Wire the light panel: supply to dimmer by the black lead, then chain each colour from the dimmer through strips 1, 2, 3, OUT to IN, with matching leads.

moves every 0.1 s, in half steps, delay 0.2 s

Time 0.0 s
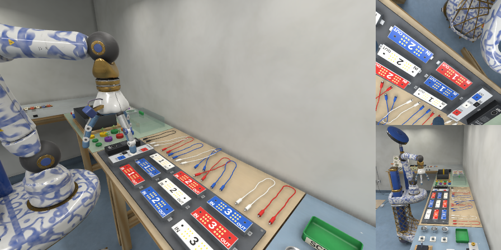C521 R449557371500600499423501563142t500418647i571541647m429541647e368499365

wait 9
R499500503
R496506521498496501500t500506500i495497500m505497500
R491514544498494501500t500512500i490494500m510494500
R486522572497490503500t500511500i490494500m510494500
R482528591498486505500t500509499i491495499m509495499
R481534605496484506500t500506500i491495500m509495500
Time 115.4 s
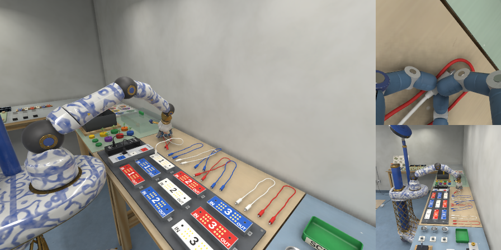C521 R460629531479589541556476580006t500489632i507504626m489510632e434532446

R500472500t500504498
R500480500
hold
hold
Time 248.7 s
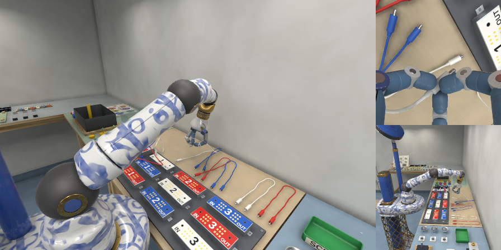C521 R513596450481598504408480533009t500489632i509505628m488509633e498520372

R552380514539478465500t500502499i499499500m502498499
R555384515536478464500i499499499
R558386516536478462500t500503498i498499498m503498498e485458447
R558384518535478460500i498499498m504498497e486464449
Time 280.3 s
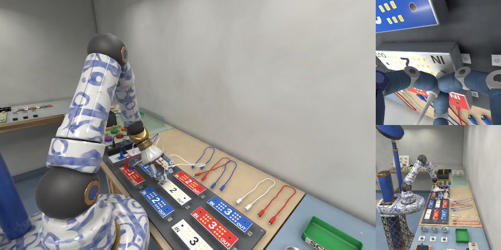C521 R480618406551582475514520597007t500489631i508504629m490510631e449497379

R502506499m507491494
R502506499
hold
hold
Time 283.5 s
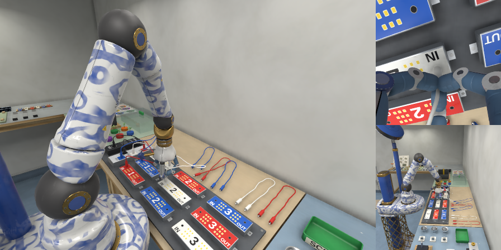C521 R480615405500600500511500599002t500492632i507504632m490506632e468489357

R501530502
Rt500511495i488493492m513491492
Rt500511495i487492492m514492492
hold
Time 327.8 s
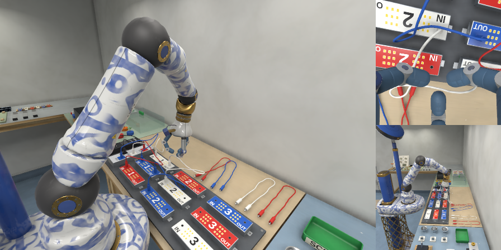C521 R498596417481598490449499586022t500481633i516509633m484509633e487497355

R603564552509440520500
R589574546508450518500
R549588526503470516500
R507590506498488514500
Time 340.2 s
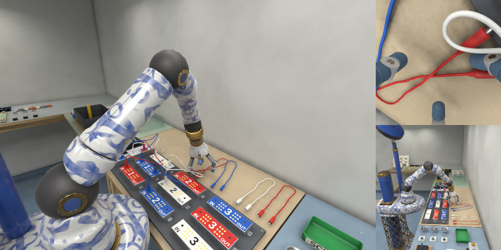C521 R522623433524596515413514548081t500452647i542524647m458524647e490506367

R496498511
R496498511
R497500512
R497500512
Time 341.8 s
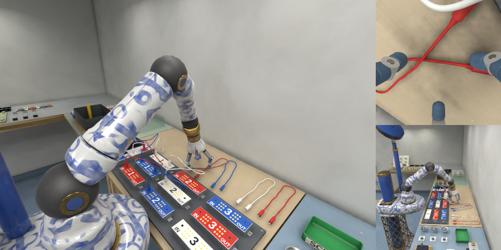C521 R519622441524596515413514548081t500452647i542524647m458524647e489510372

R500462500t500503500i497499500m502498500
R500444500t500508495i493496495m507496495
R500438500t500512491i490494491m510494491
R500446500t500512488i489494488m511494488
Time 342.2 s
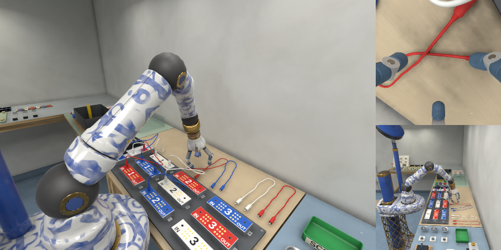C521 R519616441524596515413514548074t500455646i539523646m461523646e488507369

R500464500499500503500t500512490i489494490m510494490
R501482502t500509494i490494494m510494494
R500494500t500505498i491495498m509495498
Ri494496500
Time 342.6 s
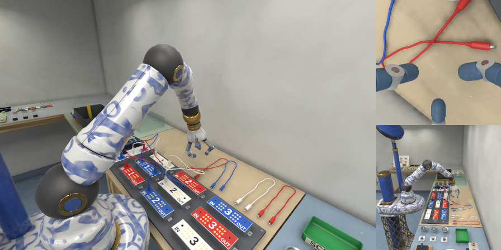C521 R519608441523596515413513548043t500471633i525515633m475515633e487503366

Rt500502500i496497500m505497500
Rt500505500i496497500m504497500
Rt500507500
Rm502499500
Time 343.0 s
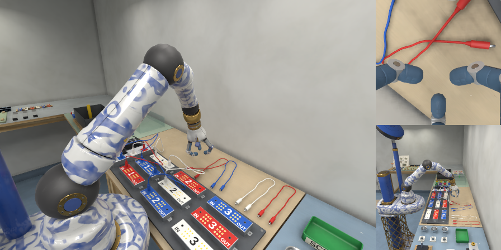C521 R519608441523596515413513548028t500476633i518510633m482510633e487503366

Rt500504500
Rt500500499i497499499m503499499
R499498498500508509500t500502500i499500500m501500500
R494496496499520522500t500501500
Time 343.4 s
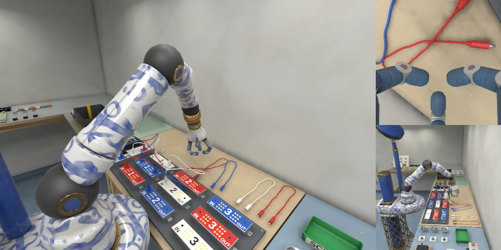C521 R519608441523596515413513548022t500480633i516509633m484509633e487503366

R490496492494534540500m499500500
R486496489488546556500
R485506487483556565500
R485518487477558565500
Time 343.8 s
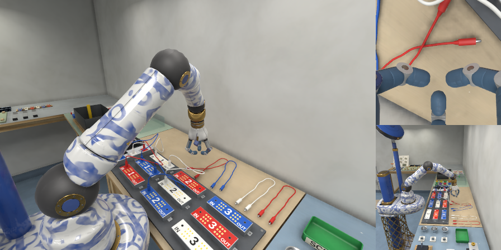C521 R516607439500600508425495566021t500481633i516509633m484509633e494509365

R487544491479544556500
R489576496488520536500
R481576497496504526500
R467548500500500524500
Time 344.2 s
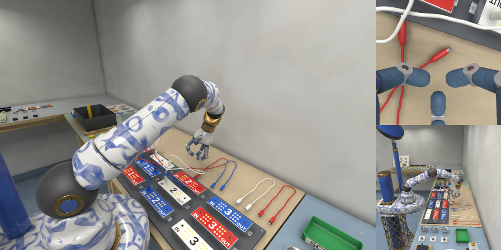C521 R512619437463593500454482587021t500481633i516509633m484509632e504525369

R471518500502500519500
R485506500
hold
hold
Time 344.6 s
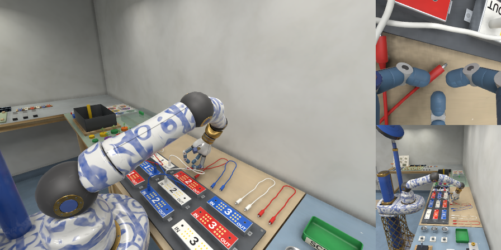C521 R507623437453588500456476587021t500481633i516509633m484509632e508532369

hold
R500502500
R500506500500498500500
R499510498498496501500
R497512499
R498512501
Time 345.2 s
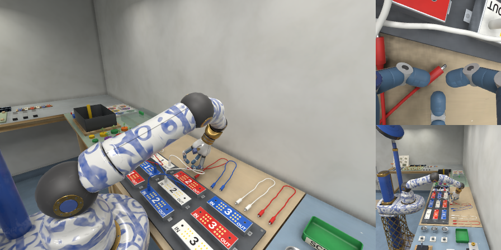C521 R507624437453588500455476586021t500481633i516509633m484509632e508533370

R500512500
R500510500
R500510500
R499510498
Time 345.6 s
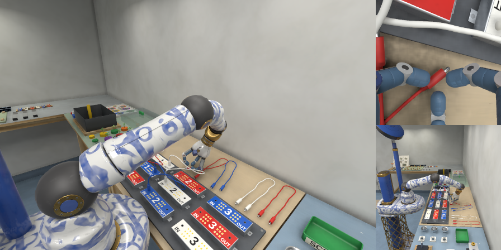C521 R507626437453588499454477586021t500481633i516509633m484509632e508535371

R500510500
R500510500
R500510500
R499510498
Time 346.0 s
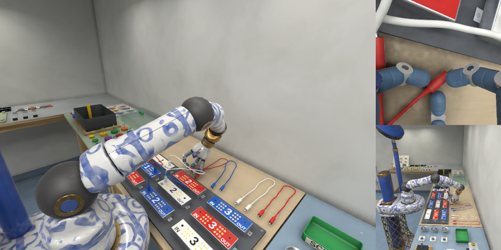C521 R507628437453588499454477586021t500481633i516509633m484509632e508536371

R500498500
Rm499500501
hold
hold
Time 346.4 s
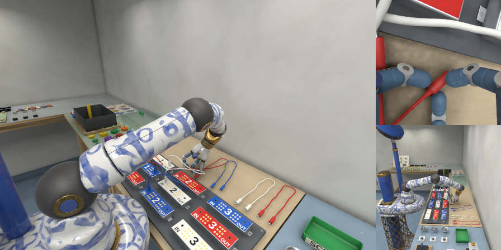C521 R507629437453588499454477586021t500481632i516509633m484509632e508536371

hold
hold
R499508498
R500514500
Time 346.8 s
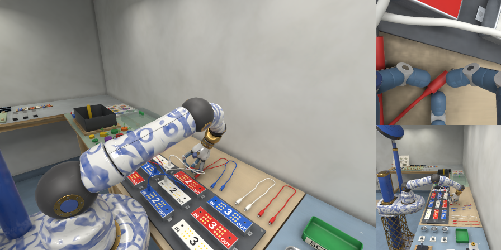C521 R507629437453588499454477586021t500481633i516509633m484509633e508536371

hold
R500512500
hold
Rt500498502
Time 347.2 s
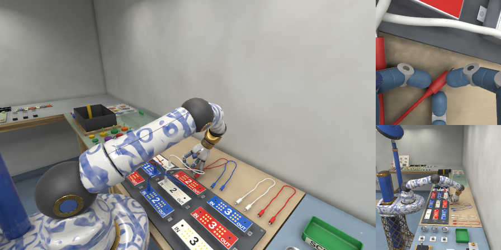C521 R507629437453589499454477586020t500482631i516509632m485510632e508536371

Rt500501502i498499500m500498501
Rt500504501i496498500m503497501
R498514501
Rt500504501m501498501
Rt500503501m498500501
R499516498t500499500i495498500
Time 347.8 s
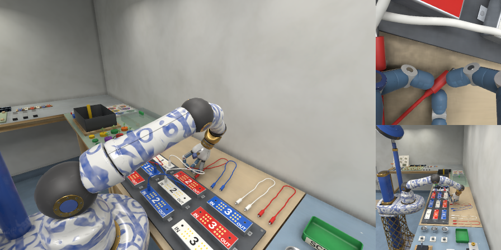C521 R507629437453588499454477586015t500487632i516509632m488508632e508537371

Rt500500499i498499499m501498499
Rt500502498i495497497m504496497
Rt500505497i491495495m508494495
Ri491495495m508494495
R498514501i493496497
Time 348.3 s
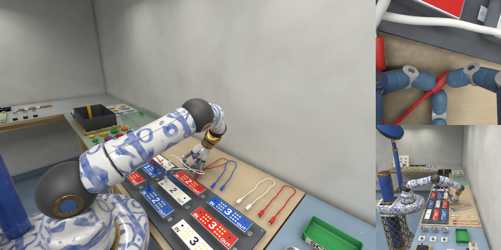C521 R507630437453588499454477586013t500488631i515508630m488509631e508537371

Rt500505497i497498500
R498514501
hold
hold
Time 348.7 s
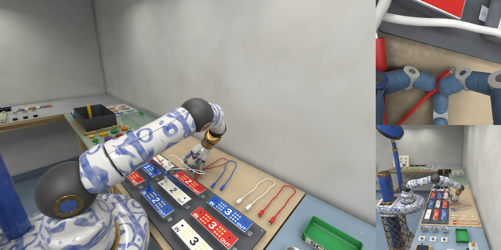C521 R507630437454589499455477586007t500488631i507504626m490509631e508536371

hold
hold
R498504501
R498492501t500504498i501500503m505493496
R498480501i501501503m505494496
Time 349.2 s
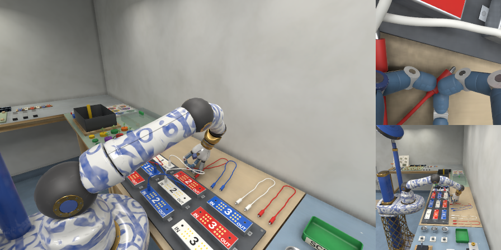C521 R507630437454589499455477586007t500489631i507504626m490509631e508536371

R500472500t500503498i502502503m503495497
R500470500t500502498i502502502m502496497
R500472500m502496498
R500480500
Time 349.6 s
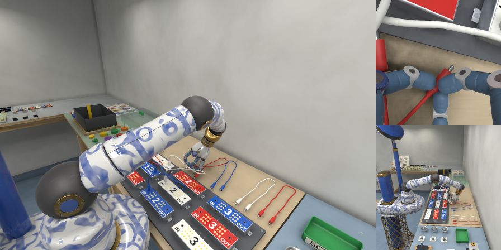C521 R507626437453588499454477586008t500488632i509505628m490509632e508534370

Rm502497498
R500500500
hold
R500496500502498499500t500502499i500499500
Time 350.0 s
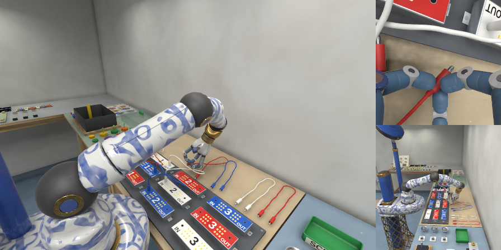C521 R507622437453588499454477586009t500488632i509506629m489509632e507532370

R504476500508492494500
R508452503518486485500
R512424503527478477500m502498499
R515404504534472469500t500503499i499499499m503498499
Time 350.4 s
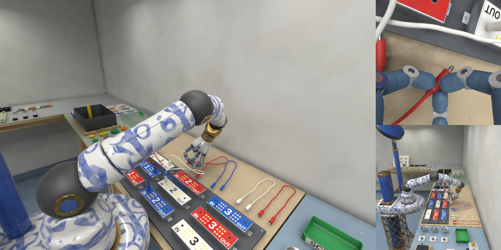C521 R508618437457590502449474582009t500487632i510505628m489509632e506527368

R519386507538466463500
R520378506538462459500
R521376508535462456500
R521378508532462455500t500503498i499499499m504497497
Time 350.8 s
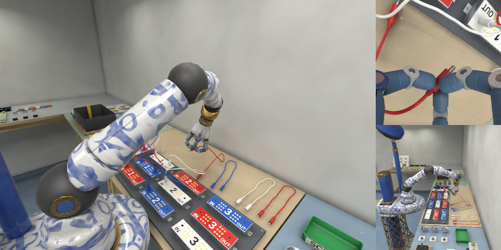C521 R512596439479596519425472559008t500488632i509504628m490509633e499508356

R524378509529462452500t500504498i498499499m504496497
R524380509528462450500
R526380510525462449500t500504498i498499500m505495497
R526382508523466448500t500505497
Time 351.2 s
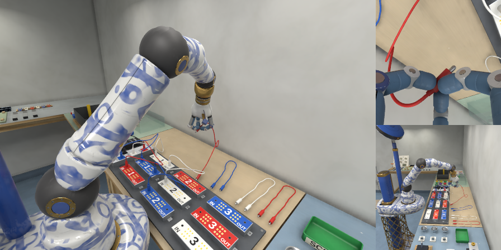C521 R518570442504593537405492531006t500489632i508504627m490509632e487494344

R524380509518468448500
R519380509515472451500m505495496
R514378507509482467500
R508378503504492485500e485492491
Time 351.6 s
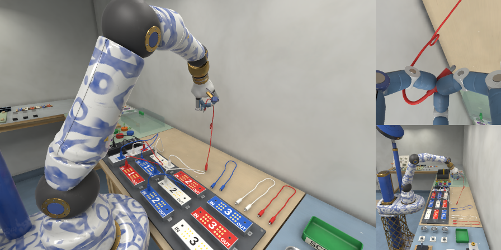C521 R523545444525582552403524509005t500489633i507503626m490510633e475486337

R503388503
R503400501
R500424500500500500500
R500448500
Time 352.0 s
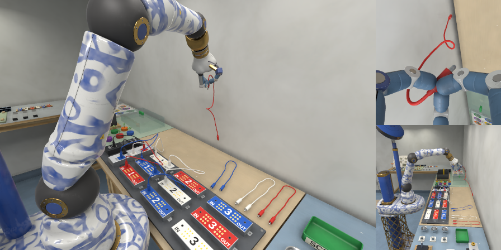C521 R524521444529579554405530506005t500489633i507503626m491510633e474485337

R503474501
R501492502m505494496
hold
hold
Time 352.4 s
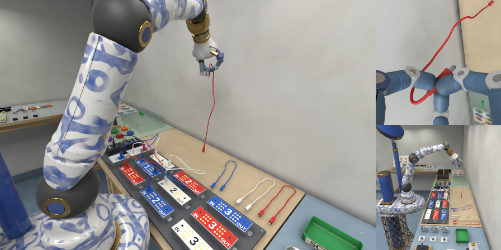C521 R524514444529579554405530506005t500489633i507503627m491510633e474485339

hold
hold
hold
Ri500501501m505493495
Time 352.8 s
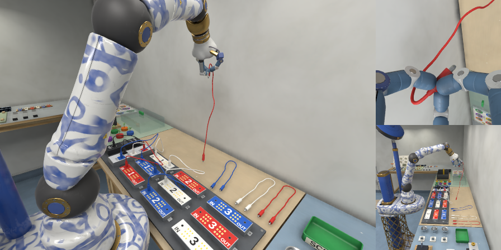C521 R524514444529579554405531506005t500489633i507503627m491510633e474485339

hold
hold
hold
hold
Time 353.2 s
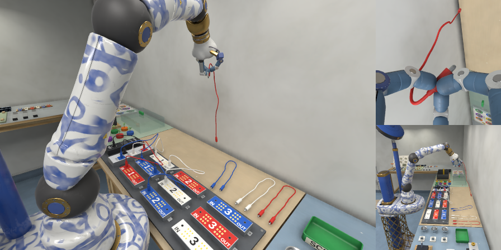C521 R524514444529579554405531506005t500489633i507503627m491509633e474485339

hold
hold
hold
hold
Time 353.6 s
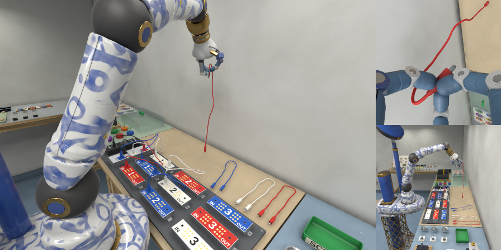C521 R524514444529579554405530506005t500489633i507503627m491509633e474485339

hold
hold
hold
Rt500506496i500501502m505492495
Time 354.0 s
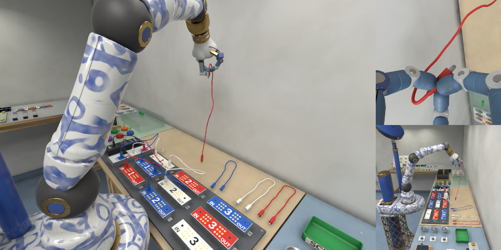C521 R524514444529579554405530506005t500489633i507503627m491509633e474485339

hold
hold
hold
hold
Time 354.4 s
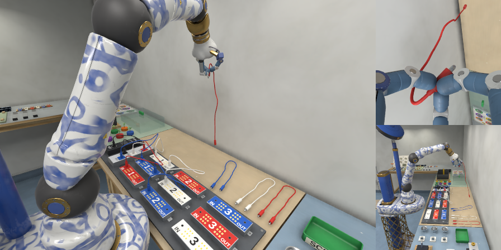C521 R524514444529579554405530506005t500489633i506504627m490509633e474485339

hold
hold
R479502507
R459504516
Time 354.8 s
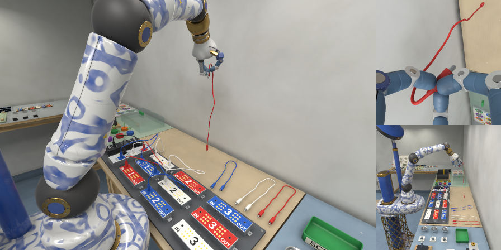C521 R524514444529579554405530506005t500489633i506504627m490509633e474485339

R443504525
R442504526
R443506525t500504497i503502503m503493496
R443506524
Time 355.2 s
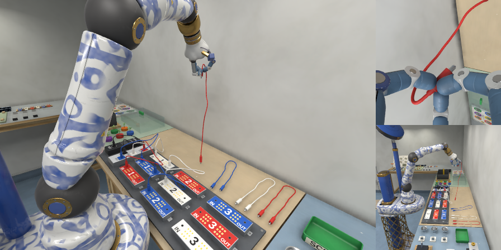C521 R514515449529579554405531506005t500489633i506504627m490509633e470484340

R443506525
R443506525i501501502
R445512525
R448522521i499500500
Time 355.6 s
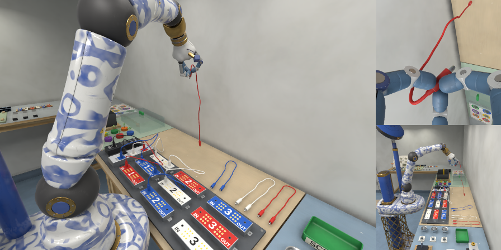C521 R501517455529579554405531506008t500488633i509505629m489508633e466483343

R455536518
R466548513500502500500
R476562506502508499500
R482574499502518499500i500499500m504495497
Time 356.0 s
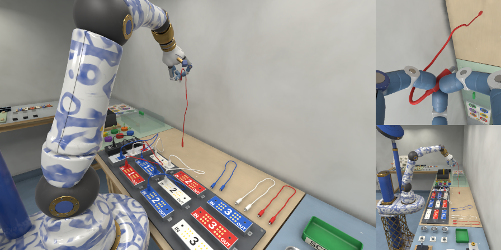C521 R493523458529579554405531507007t500488633i508505629m489508633e464483344

R478592486503532501500i499498499m504495496
R474604472503546501500t500505497m505494496
R467604460503556501500t500506496i498498499m506494495
R463600453504560500500
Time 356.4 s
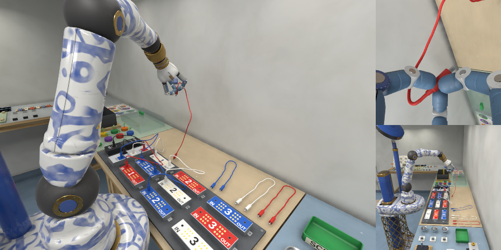C521 R489542456540578549409530527007t500488633i508504628m489508633e458482345

R463598451506562499500i499500500e497510537
R460598450509562496500
R458598446510558493500
R453594440512554492500
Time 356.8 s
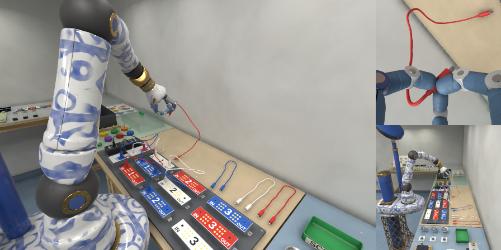C521 R482562446558575532429528564006t500489633i506503627m490509633e456483352

R446582428508540494500
R437574414505528498500
R434566407502520499500
R432568403501516502500
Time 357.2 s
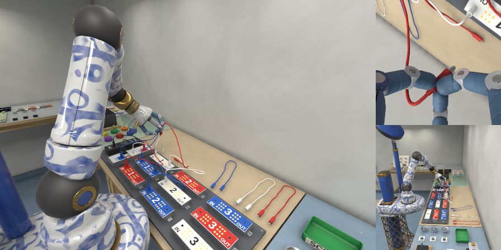C521 R471580431569570519451526583005t500489633i506503627m490509633e453486360

R433572410501514502500e486514533
R438576416500514500500
R454586437500510500500
R472594462
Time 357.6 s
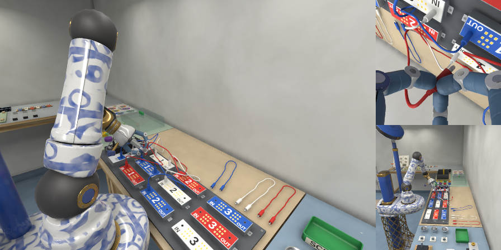C521 R457595412571569514459524588005t500489633i506503627m490509633e449489367

R487580482499504503500
R497556493
R499530498
Rt500504497i503501503m504494497
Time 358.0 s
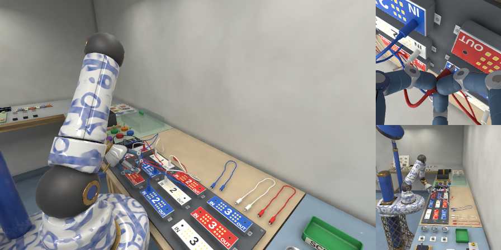C521 R453612407571569511462524589005t500489633i506503627m490509633e447498381

hold
hold
Ri501501501
R497502499498508501500
